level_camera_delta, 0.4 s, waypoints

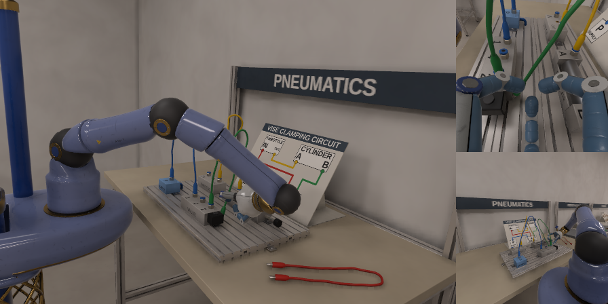R 35 374 940, -46 37 81, 86 40 31, 20, tips 0 -19 131, 16 9 131, -15 9 131. Base. Camera 461, 1 23 97, 100 -6 0

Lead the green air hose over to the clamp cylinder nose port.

R485513524500497501487t500503499i496498499m504498499 B500500500
